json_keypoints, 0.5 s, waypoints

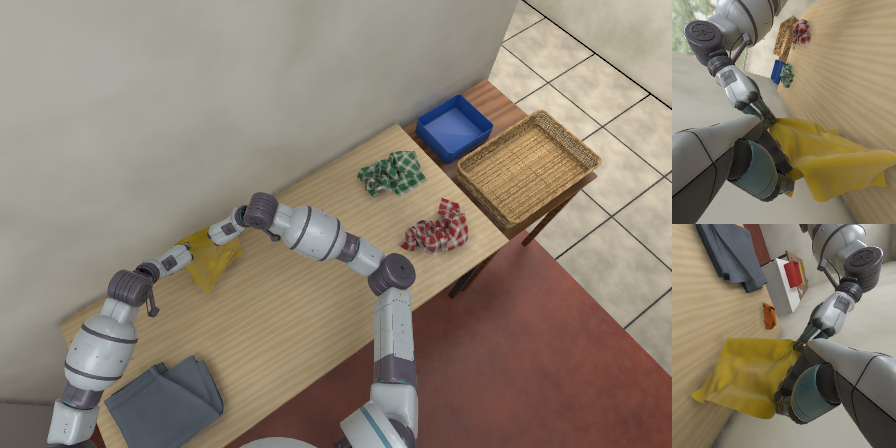R 893 -151 272, 64 0 -77, 0 100 0, 0, tips 20 48 154, 30 61 154, 11 62 155. L 895 13 274, 64 0 -77, -1 100 0, 0, tips 21 -46 154, 30 -65 155, 9 -65 156. Base. Camera 175 -167 1500, 38 -22 -90, -56 -83 -4
{"right": {"points": [815.6, -151.5, 364.2, 892.6, -161.3, 272.1, 892.6, -141.3, 272.1], "thumb": [20.3, 48.1, 153.8], "index": [29.8, 60.5, 154.2], "middle": [10.6, 61.6, 154.9]}, "left": {"points": [818.1, 12.7, 366.3, 894.9, 23.2, 274.2, 895.1, 3.2, 274.2], "thumb": [21.3, -45.5, 154.3], "index": [29.8, -64.5, 154.7], "middle": [9.3, -64.7, 156.1]}, "base": [0.0, 0.0, 0.000]}

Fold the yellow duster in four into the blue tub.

{"right": {"points": [756.4, -152.1, 346.6, 836.1, -161.5, 256.8, 835.9, -141.5, 256.8], "thumb": [25.8, 86.4, 135.9], "index": [28.7, 38.7, 143.3], "middle": [7.4, 48.5, 147.8]}, "left": {"points": [759.4, 13.0, 348.4, 838.7, 22.6, 258.3, 838.7, 2.6, 258.4], "thumb": [26.4, -86.2, 135.6], "index": [28.0, -40.5, 142.5], "middle": [7.2, -48.5, 146.9]}, "base": [0.0, 0.1, 0.000]}
